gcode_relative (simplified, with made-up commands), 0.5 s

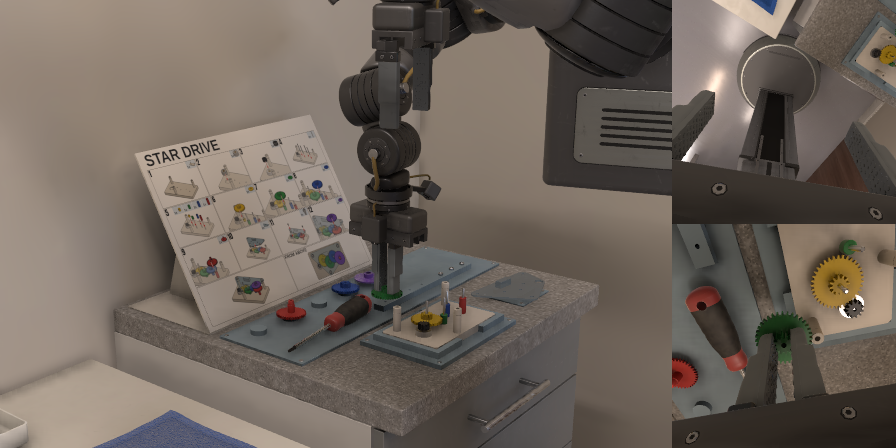R 421 -214 79, 1 0 -100, -96 29 -1, 13. L 315 38 394, 0 0 -100, 0 -100 0, 110. Camera -27 1119 593, 35 -89 -29, -93 -37 0

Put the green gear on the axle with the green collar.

T1 G91 G1 X-50.7 Y-18.4 Z7.4 A0.0 B0.0 C0.0 S0.0
